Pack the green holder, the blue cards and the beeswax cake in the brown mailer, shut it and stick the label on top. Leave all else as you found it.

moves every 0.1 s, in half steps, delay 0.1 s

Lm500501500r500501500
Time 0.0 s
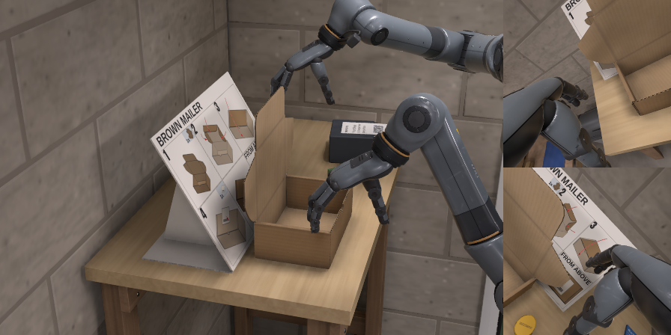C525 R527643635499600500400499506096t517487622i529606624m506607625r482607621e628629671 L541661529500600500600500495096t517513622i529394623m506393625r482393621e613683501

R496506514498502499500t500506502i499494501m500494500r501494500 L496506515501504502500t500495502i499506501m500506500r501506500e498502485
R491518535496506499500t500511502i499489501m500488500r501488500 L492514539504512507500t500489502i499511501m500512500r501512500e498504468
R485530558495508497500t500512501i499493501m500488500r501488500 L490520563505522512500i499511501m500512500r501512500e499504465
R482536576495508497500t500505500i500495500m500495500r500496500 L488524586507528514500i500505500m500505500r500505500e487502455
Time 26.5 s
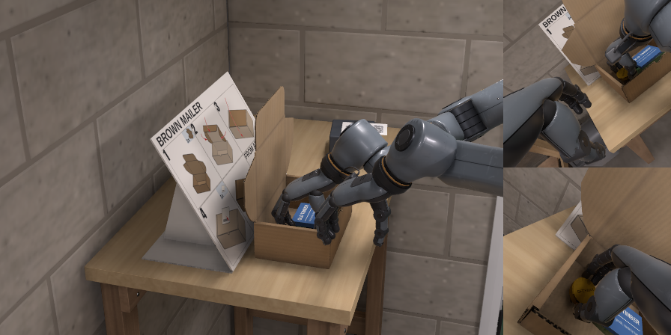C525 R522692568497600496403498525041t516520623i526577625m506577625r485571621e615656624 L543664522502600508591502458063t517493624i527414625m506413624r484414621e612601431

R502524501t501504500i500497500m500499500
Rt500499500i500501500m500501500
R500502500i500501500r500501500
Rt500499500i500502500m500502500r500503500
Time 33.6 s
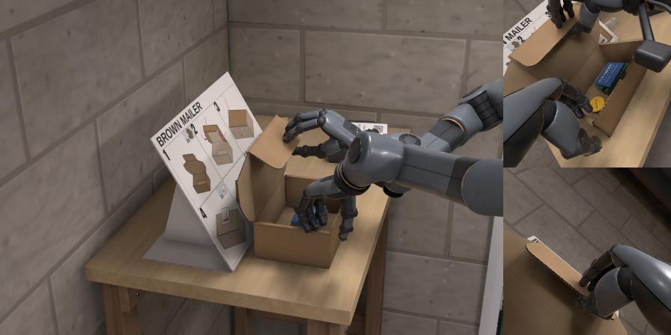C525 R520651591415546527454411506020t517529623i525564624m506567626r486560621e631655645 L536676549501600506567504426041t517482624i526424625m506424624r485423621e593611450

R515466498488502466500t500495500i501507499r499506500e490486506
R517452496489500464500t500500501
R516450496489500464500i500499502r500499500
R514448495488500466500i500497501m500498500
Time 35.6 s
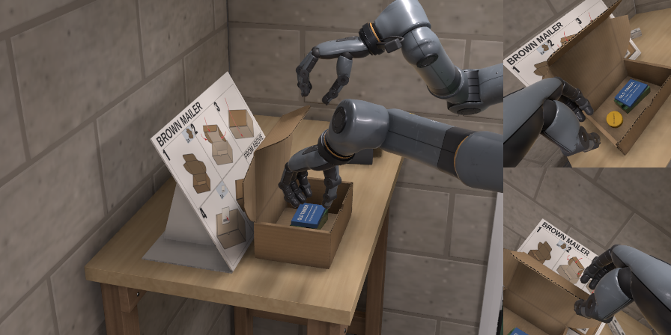C525 R531626601466594491409469526027t517525624i525569625m506569624r485569621e625647646 L526657550508598517580504440028t517475624i526430625m506430625r485431621e593603451

R483520566474498497500 L453440484515480489500t500502500i500501500m500501500
R478526562476498498500 L450444485517480492500e498484506
R470534558476500498500 L445452490517482492500i500499501
R464536551476500498500 L440458493517482492500
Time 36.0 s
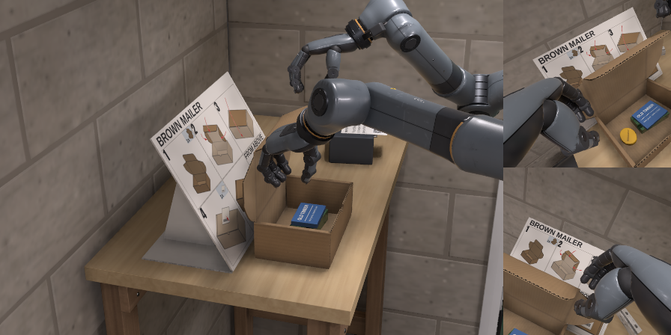C525 R527631614469591472407478530027t517525624i525569625m506569624r485569621e630651647 L516644547512594531588504453026t517475623i525432624m506432625r485431621e592601453

R463540546475502500500 L434470499517482492500
R470544546471502501500 L431482505519482490500
R485542544467504502500 L436502506522484487500
R498538539464506503500 L448520503527486484500
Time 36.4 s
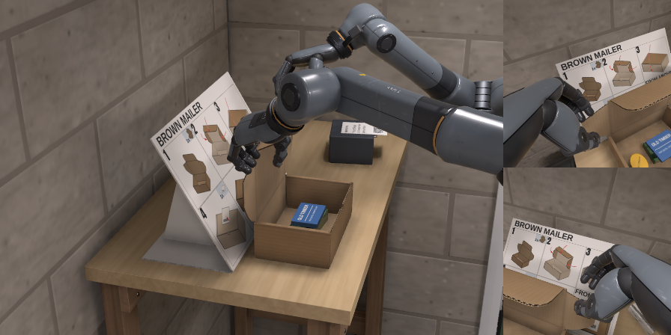C525 R520639623470583454407485534027t517525624i525569625m506569624r485569621e633656646 L502639548514588545593503465027t517475623i525432625m506432625r485431621e588604461

R505542522464506503500 L469540508526490486500
R505546503468504502500t500503500i500498500m500498500r500498500 L489552518521494489500t500497500i500503500m500503500r500503500e494536515
R500542485481502501500t500505500i500495500m500496500r500496500 L502550523512496493500t500495500i499505500m500505500r500506500e495524513
R491536479492502500500t500505500 L507538522505498497500m500505500e498516508
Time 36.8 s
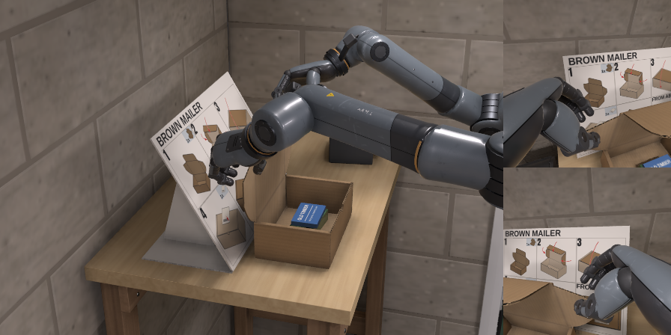C525 R521648626467569436409493540025t517526624i525568625m506568624r486568621e639663642 L496647551520577560596499471025t517474623i525433625m506433625r486432621e586611465

R494520484t500501500i500498500m500499500r500496500 L506520516t500499500i500501500m500501500
Rt501507498i500497499m500499500 L503508505t500493498i500504498m500502499
R501500498t500501500i500499500m500499500r500499500 Lt500499500i500501500m500501500
Rt500506499i500497500 Lt500495499i500504499m500502499
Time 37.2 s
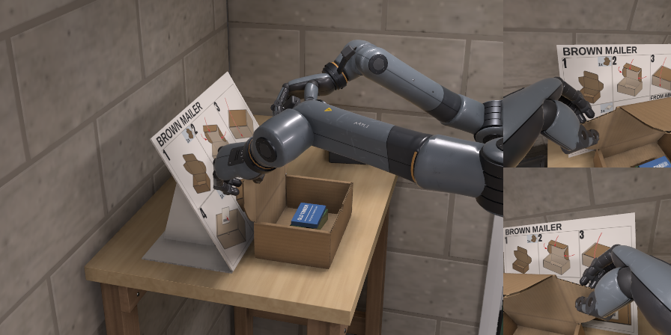C525 R519652624467568435409494541016t517532623i525563624m506565624r486563621e639664641 L497651554520577561596498471015t517468623i525438624m506437624r486437621e586612465

Rt499499501i500500501r500499500 Lt500502501i500499501m500501500r500503500
Rt500503500i500496500m500496500r500496500 Lt500498500i500504500m500504500r500506500
R502500501t500503500i500495500 L500500500501500498500t500498501
Rt500504500i499494500m500496500r500496500 Li500504500m500504500r501506500
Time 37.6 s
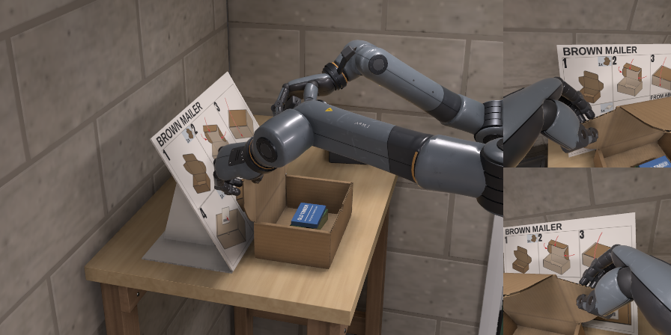C525 R519652624467568435409494541011t517534623i525561625m506562624r486561621e639664641 L497651554520577561596498471011t517468623i525440624m506439624r486441621e586612465

Rt500503500i500495500m500496500r500496500 Lt500497500i500504500m500504500r501506500
Rt500503500i499495500m500496500r500496500 Lt500495500i500504500m500504500r501506500
Rt500504500i500495499m500496500r500496500 Li500505500m500504500
Rt500502500i500499499m500496500r500496500 Lt500501500i500505500m500505500r500501499
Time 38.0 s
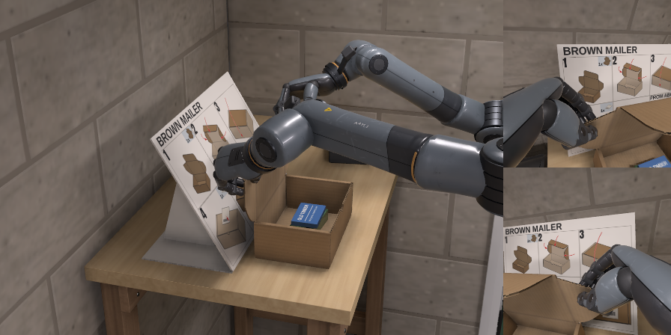C525 R520652624467568435409494541002t517537623i524555625m506557624r487557621e639664641 L497651554520576561596498471003t517464624i524445625m506444624r487447622e586612466

Rt500499500m500496500r500495500 L502500499500498500500t500497499i500501500m500500499r500503499
R503500497498504499500m500496500r500501500 L502500499500494500500t501490497i500503498m500501499
R507500496497510497500t501506499i500497500m500501500r500499500 L507500498501490498500t502483494i500505496m500501498r500502499
R512500493497516495500t501514496i500494499m500500499r500499499 L511500497501480496500t502482494i499507497m500503499r500504498
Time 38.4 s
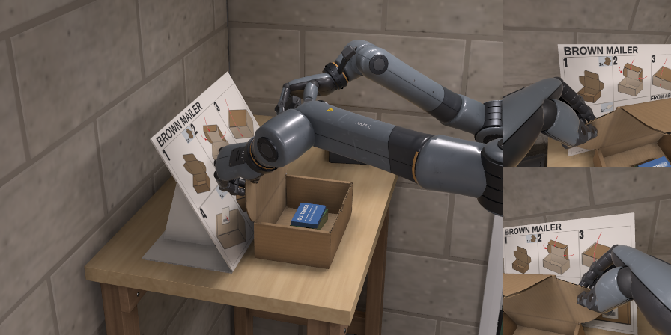C525 R520652624465568435410495543001t517536624i524554624m506554625r487555621e639665640 L497651554519576562596498474000t517463624i524447624m506446624r487447622e586611464

R515500489497522495500t502518494i499491497m500498498 L517500496502472494500
R518500486495526495500i499490496m500495498r500496498 L521500497504468493500t502485495m500504499r500504498
R519500484493528494500t502517494i499490496 L523500500506466493500e514486471
R517500484493530494500m500495498e504512486 L524500502505466495500t502485494e512494476
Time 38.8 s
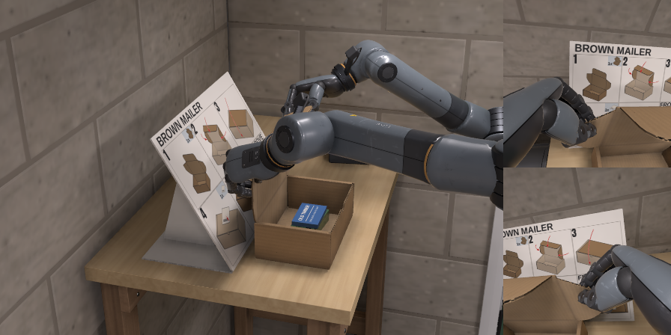C525 R523652622457568440418500558000t516539623i524553625m506555624r487555621e642669636 L501651553509575566600494494000t517462623i524447624m506446624r487447621e589608457

R513500481493528496500r500497499e504516476 L525502507505466495500r500503499e509508482
R514500477492528498500e502520468 L526502511507466496500e507520487
R513500474492528498500 L528504513509466496500e504528493
R511502472492528500500 L527504515511468499500e503532497
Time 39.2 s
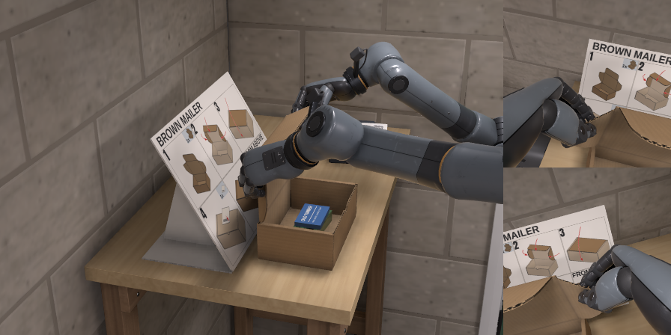C525 R526652619447566447433505574000t516540623i524554625m506555624r487555621e643673631 L505651553493572569598491519000t517461623i524446624m506447624r487448621e591610454

R509502471491528502500 L527504517510468501500i499509496m500503498e499532504
R508502469491526504500t503516494i499488495 L526506519512468501500e498530508
R508504469490526506500 L526508519512468503500
R508506469492526508500 L526508521513468505500
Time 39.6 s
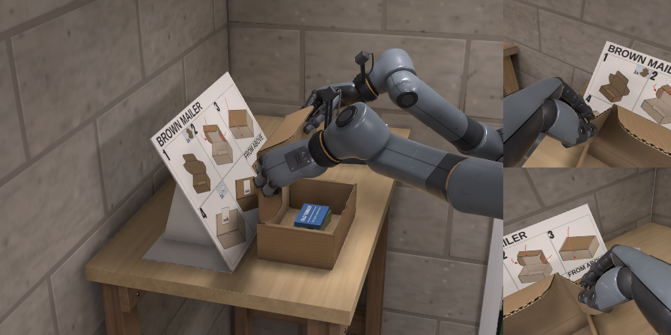C525 R529652615436562456450509586000t517540624i524555625m506554624r487553620e644676624 L509651555475567570590490542000t517461623i524445624m506447623r487450620e591617454

R506506469491526510500 L525510523515468506500
R504508468493526513500 L525512523514470508500e494550530
R504508468492524514500 L525512525514472510500e500566533
R505510466492520516500 L525514523516474510500e506576534
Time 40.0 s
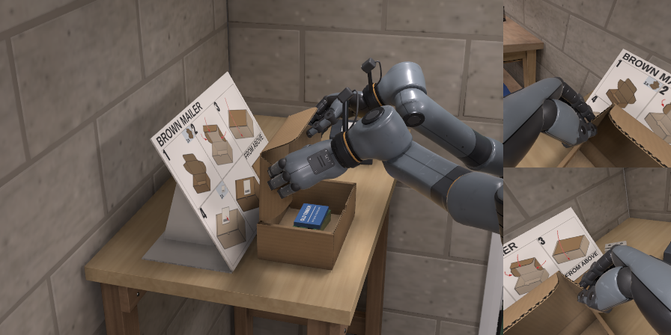C525 R530653611423555468469511594000t518539624i524556625m506555624r487552620e647680616 L514652557454558567578490562000t518462623i524444625m506446623r487450620e591627459

R507514467493518519500e522510485 L526518521517476513500e512578534
R512520470498512522500e538512497 L529524516516484519500e521578524
R519526476502504525500e556514500 L530530510514492524500t499486495i499511496e532576510
R524534477507500529500e572514502 L532540502513498528500e544578499
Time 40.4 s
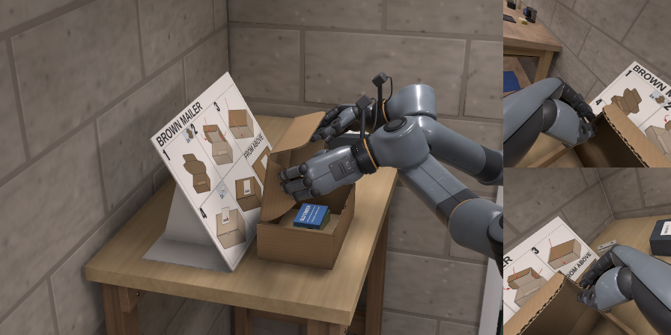C525 R534656608411542480482509598001t518539624i524557625m506556624r487553620e655683613 L518654558436543563567492574001t519462623i524443625m506445623r487450620e595643463

R526540480510498532500e578508510 L533546498512502532500e559586495
R525544484511496530500 L530550497510504532500e580606502
R520544487509494527500 L525550500509504529500t499489496i499509497m500504498e599614517
R511536488507494520500 L516542500507504520500t500496499i500503499m500502499e593594524
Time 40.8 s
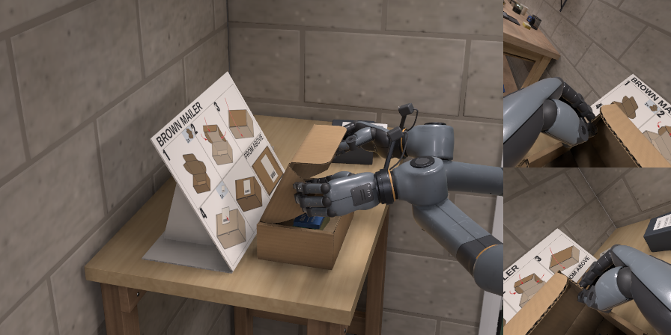C525 R540662606404522484483497599000t517539624i524556625m506556625r487553620e670684616 L525661556427521565567502575001t518462623i524443625m506445624r487450620e611663463

R505528489505494512500 L510534503503504513500t500501500i500499500m500499500e573564523
R500516492 L501522502500502506500t501501500i500499500r500498500e539532516
L497516503t500502500i500499500m500498500r500497500
R495506495501496498500 Lt500502500i500499500m500497500r500496500
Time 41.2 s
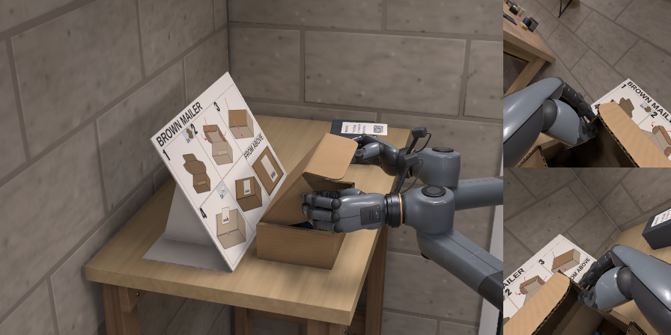C525 R542665605402514484483492598001t517539624i524556625m506556625r487553620e673683617 L527665556426512566567506574005t519463624i525440625m506443624r487449620e620672467

R495506495 Lt499506500i500495499m500494500r499492500
Lt499511500i501489499m500489501r499489500
Lt499511500i501488499m500489501r499485501
Lt499508500i501490499
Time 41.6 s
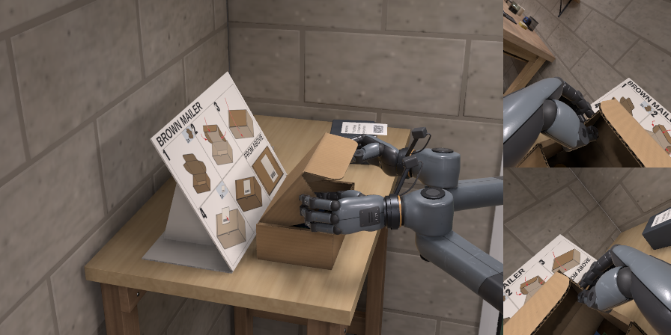C525 R542665605402514484483492598001t517539624i524556625m506556625r487553620e673683617 L527665556426513566567506574022t518471624i525432625m506435624r486439620e620672467

Li500497500m500495500r499492501
Li500502501r500497500
L511498488m500499500e520510493
R498506499 L530494471i500503500m500501500e553524485
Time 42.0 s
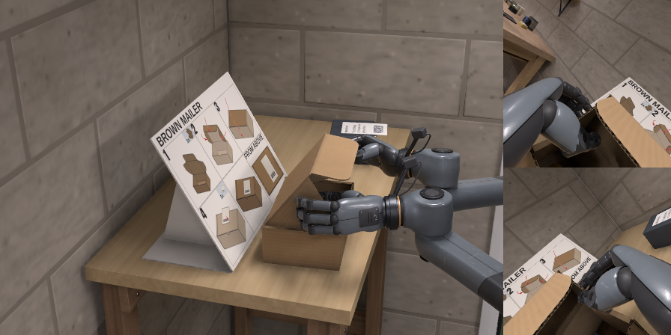C525 R542665604402514483482492598000t517539624i524555625m506555624r487552620e673683617 L527665556426513566567506574033t517477624i526427625m506428625r485429621e622673467

R499506502 L550492449501500498500e585534476
R501506502 L562486436e608532472
R501506504499500498500t501517494i499486495m500496499 L555470448494504492500e593526485
L532446481486508482500e531510502
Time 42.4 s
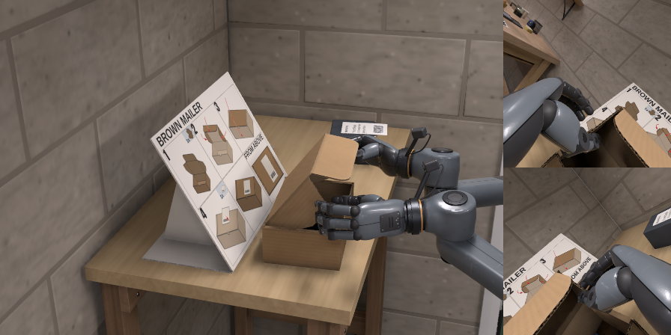C525 R542665605402514483482492598000t517539624i524555625m506555624r487552620e673683617 L538663545427515566568505574031t517477624i526430625m506429625r485429621e642679462

R499506504498502499500 L511436513480510474500e467496514
R497506503496504499500 L501436535478514472500t500501500i500499500r500499500e431488528
R498508501496504499500 L497440545476516471500t500506500i501493500m500494500r499494500e415482540
R498508499496504499500 L494444546476516473500t500514500i501488500m500488500r499488500e408474551
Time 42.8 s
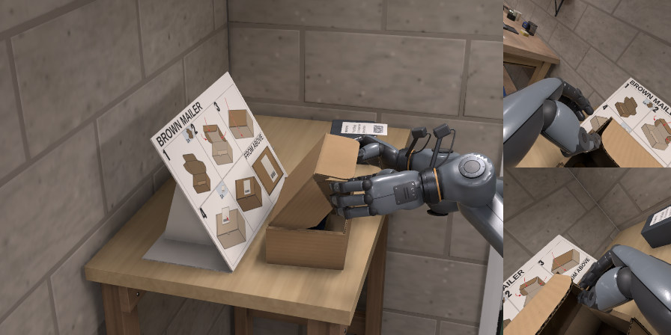C525 R542665606402513486485495599000t516539624i524555625m506554625r487552620e672684615 L541650548438537569575501567030t516475623i526429625m506429625r485429621e630677467

R497508495496504499500 L492448547475518475500t501524500i501484500m500484500r499485500e410468553
R496508491496502499500 L488454546477520476500t502527500i501489500e414462554
R495508488499500498500t500514494m500496497 L483464541477522476500t503526499e423458548
R495506486499498498500 L479474532479522476500t505521499r500498500e434456541
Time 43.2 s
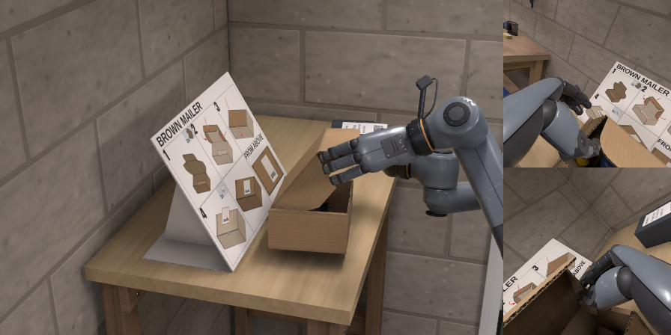C525 R542666607401512491491498600000t519541624i525561627m506555625r487552620e672684613 L541640556457559568583498555062t513491623i527413625m506413625r484413621e613669477

Rt499512495i498481492m500497498 L476478521479522478500t505512499r500499500
L479484511480524480500t503504500
L481492510480526482500t502499500
L483496510480528482500t501495501
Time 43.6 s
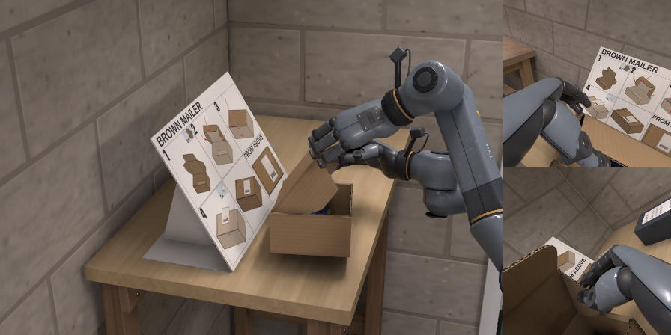C525 R542666605401512490490499599000t518540623i524556626m506554624r487552620e671685612 L537637560480574564591491540080t518508622i527413625m506412625r484412621e602661482

L484498512482526483500t501492501
L487498519479526484500t501491501
L490500524479528486500t500494501i500502500m500501500r500502500
L493500527479528486500t500489502i500506500m500503500r501506500
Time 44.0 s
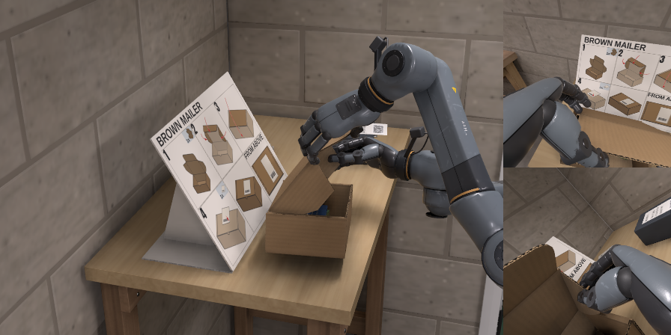C525 R542666605401512490490499599000t518539623i524556625m506553624r487552620e671685612 L535637563502584554596484522073t517501623i527413625m506412625r484412621e595652485

Rt499515495i499484493m500499500 L494502530477526486500t500484501i499509500m500505499
L495504534476528488500t500481501i499508500m500506500
L495506536478528488500
L497508536478530488500t500491500i500501500m500506500
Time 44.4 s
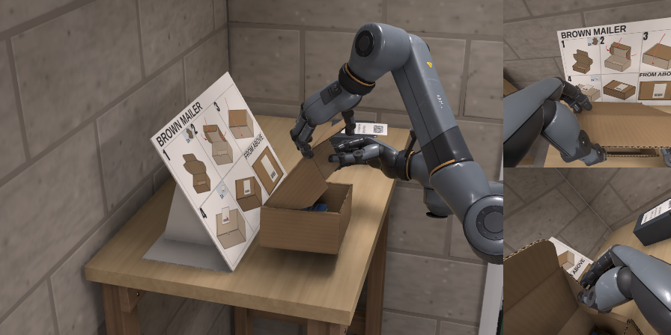C525 R542666606401512491490499600000t518540624i524558626m506554625r487552620e672685613 L534636567518592536597478506060t517492624i526422625m506410624r484412621e589642492

L497512536478532488500i500501500m500510500r501511500
R496500493502496501500 L496514538480532489500t500497500i500499500m500509500
R494500490t498513495i498481493m500497498 L498522539480532491500t500499500m500508500
L500528541480534491500t500499500i500498500e492456531
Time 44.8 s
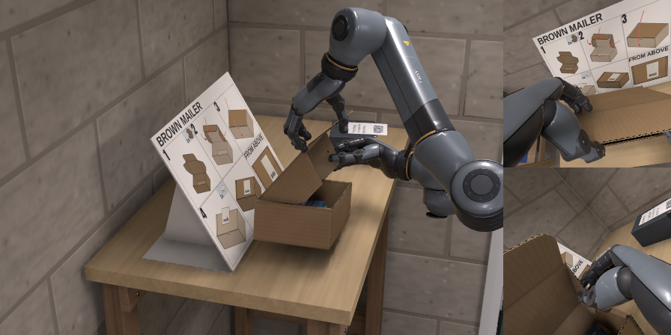C525 R543666607401512492492499600002t518540624i525561627m506556625r487552620e672685612 L533637571529595513596472492060t517493624i526422625m506412624r484415621e585631499

Rt500517493i498481494m500494497 L500540539484534492500t499499500i500498500m500505501e494464521
Ri498480494 L499550535487530493500t500498500i500498500e497476518
Rt499508497i499489497m500496498 L503560530491524494500t500497500i500498500
R495498488t499499501i500501500m500499500 L503558521495514495500i501494500m500498500r500499500
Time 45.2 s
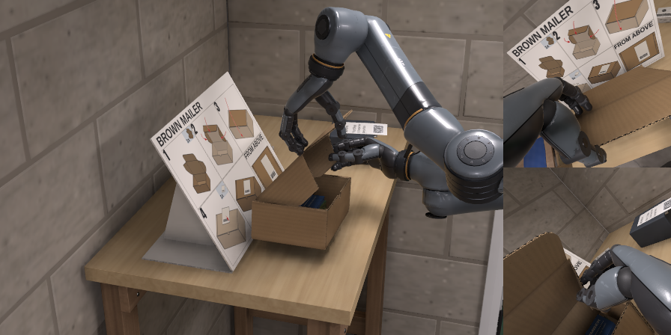C525 R542666606401512492491499600000t519541623i525559626m506558626r487553620e671685612 L532644576534594493591465477061t516496623i527420625m506417624r485421621e585625503

R501498498t501497501i501507501m500501500r500501500 L499542504499506498500i501493500m500495500r499493501
Rt501497501i501506501m500501500r500502500 L498532499t501492501i501494500m500495500r499492501
Rt500496500i500504500m500502499r500503500 Lt501492501i500496500m500496501r499492500
Rt500496500i500504500m500503500r500504500 Lt501491501r500496499
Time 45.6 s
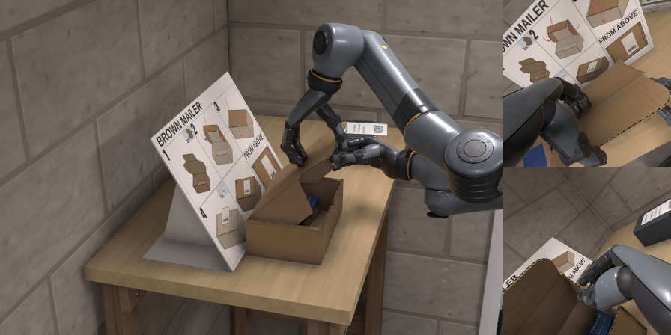C525 R543666605401512490490498599008t519538624i525566627m506559626r487554620e672684613 L533650577534594490590465473071t516500623i527413625m506411624r484415622e585626503

Rt499491499i500504498m500509499r499509500 Lt502490501
Rt499487500i501506498m500513499r499513501 Lt502489501i500501500m500500501
R496504501i500504498m500512498r499512500 Li500501500
R493506502t499493500i500502499m500504500r499510500 Lt502489501m500502501
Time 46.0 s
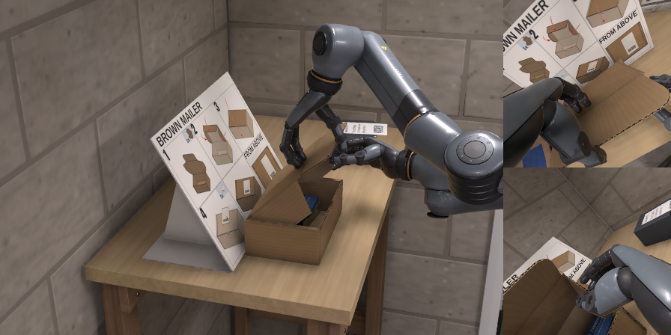C525 R543666605401512490489498599026t518528624i526571625m506570625r486565621e672684613 L533649577534594490590465473071t516498623i527412625m506410624r484412621e585626503

Rr500504500
R496502501i500499500m500498501 Lt502488500
Lm500503500
Rm500499500 Lt502488500
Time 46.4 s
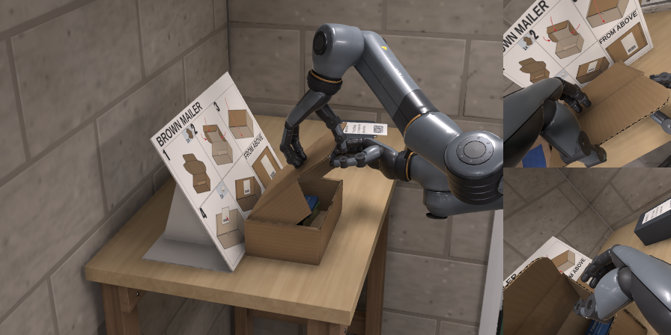C525 R542666605401512490489498599031t517523624i526571625m506571625r485571621e671684613 L533649577534594490590465473069t517496623i527412625m506410625r484412621e585626503

Lm500504500
Lt501491501i500498500m500502500r500498500
L496512499
L498512499t501494501i500496500m500499500r500496500
L498510499t501495502r500496500
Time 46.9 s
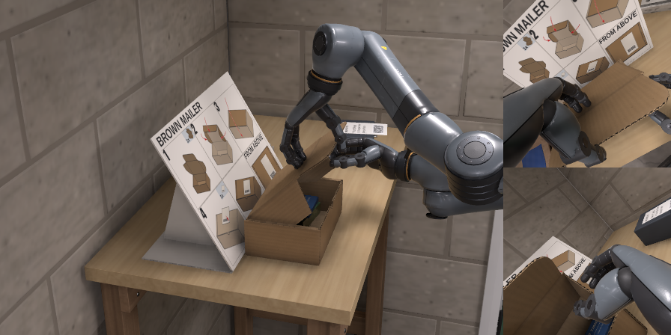C525 R542666605401512490489498599031t517523624i526571625m506571625r485571621e671684613 L533649577534594490590465473070t517496623i527410625m506409624r484410621e585627503

L501508498t502496502i500497500m500498501r500496500
L501508498t502498502i500496500m500495501r500496500
L501508498t502499501i500496500m500495501r500497500
L502506499t501502500i500495500m500493500r500496500
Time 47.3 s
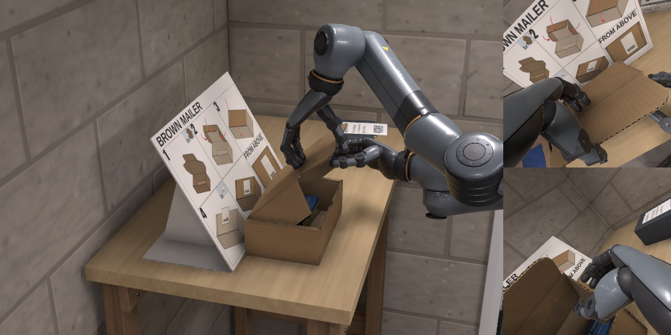C525 R542666605401512490489498599031t517523624i526571625m506571625r485571621e671684613 L533650577534594490590465473077t517499625i528406625m506405625r483405621e585627503

L502504499t501504500i500495500m500493500r500495500
L504504499t501506500i500495500m500492500r500495500
L504502499t500507499i500496500m500493500r500495500
L505500497t499506498i500497499m500495499r500496500
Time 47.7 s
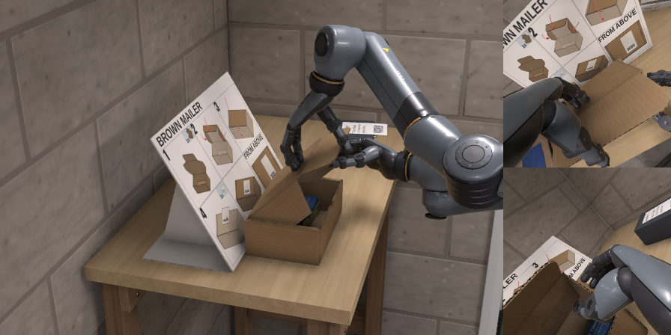C525 R542667605401512490489498599031t517523624i526571625m506571625r485571621e671684613 L534650577534593490590464474091t518505624i529399625m506396625r483400621e585628502

Li500498500m500498500
Lm500502500
L500500500m500503500
Lm500503500
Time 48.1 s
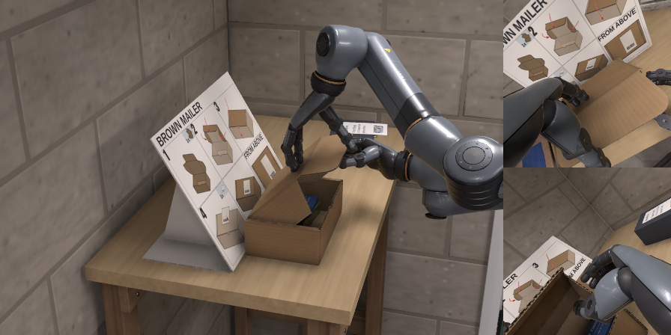C525 R542667605401512490489498599031t517523624i526571625m506571625r485571621e671684613 L534650577534593490590464474096t517509623i529396624m506394625r482397621e585628502

Lm500503500
R499500502502498501500i500499500m500499500r500499500 L499500502t500499501i500502501m500504500r500501500
R499502504505496503500 L499500504499500496500m500504500e497486505
R498506508508492508500t500501500i500498500m500499500r500498500 L498498508498502493500t500498501i500503501m500504500r500503500e496476507
R497508512510488511500i500499500m500499500 L496498509498502493500i500502500r500502500e497474512
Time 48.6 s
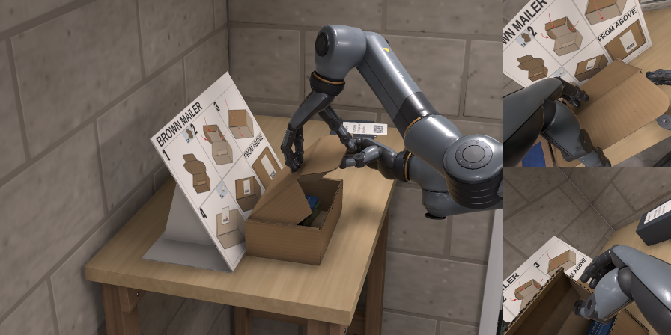C525 R541667606401511488487495599030t517523624i526570625m506570625r485570621e672684616 L534650577536593489589462474094t517509623i529398625m506398624r482398621e585625503

R495506511510488511500t500502500r500498500e512494516 L495498511498502493500t500497500i500503499m500503500r500503500e498474516
R494502509510490509500t500507498i500497499m500498499e520508464 L493500511498502491500t500495501i501500500m500501500e499474518
R494504507507494506500t500504500i500496500m500496500r500497500e518514439 L494500509498502491500t500491502i500502501m500502501r500504500e499476518
R493504502t500503500i500498500m500499500r500497500e507508458 L493500504t500485502i500506502m500505501e501478513
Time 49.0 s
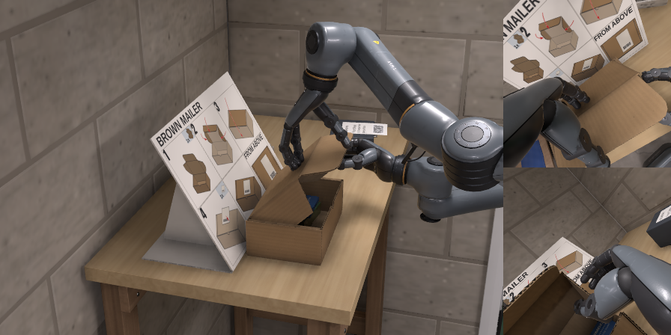C525 R540668608402505481480487597024t517528623i525568624m506568624r486568621e676684612 L533650579542590487586456473088t517504624i528400625m506401624r483401621e584619507

R492502498t500498500i500501500r500499500e495502486 L493502502499502498500t500489501i500507501m500504500r500504500e500482508
R492500500t500503500i500496500m500495500r500496500e494500498 L493504502499502498500t500488500i500507501m500504500e500484508
Rm500495500r500496500e496500499 L493504504499500498500t500496500i500502500r500502500e500484508
R500500500m500495500r500496500 L493504502t500494500i500502499m500503500r500502500e500486508
